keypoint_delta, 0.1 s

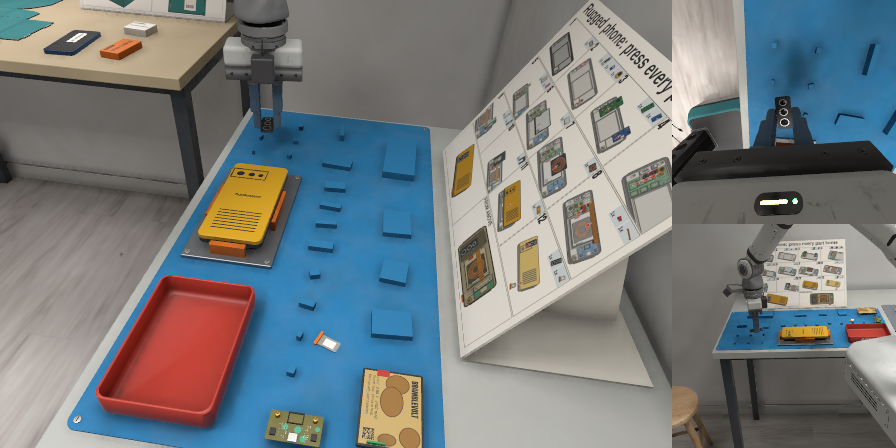R -91 351 680, 0 100 0, 100 0 5, 20. Camera 407, 3 64 77, 100 -5 0

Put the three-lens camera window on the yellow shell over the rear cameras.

R498499477506501510494501485
